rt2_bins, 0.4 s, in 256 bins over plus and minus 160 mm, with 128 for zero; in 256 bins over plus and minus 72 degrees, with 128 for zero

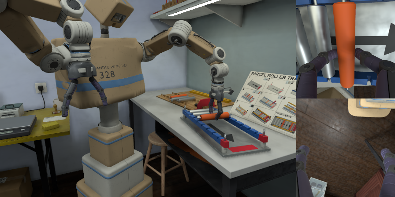R 270 -277 245, 0 0 -100, 0 100 0, 126, tips 0 -74 146, 0 74 147. L 435 342 80, -8 7 -99, 81 -58 -11, 25, tips 0 22 146, 0 -20 146. Base. Camera 856 -607 428, -66 71 -24, 74 68 -3

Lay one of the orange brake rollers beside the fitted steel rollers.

0 128 128 128 128 128 128 0 128 128 128 128 128 128 128 128 113 128 128 128 234 128 136 131 128 118 134 128 128 128
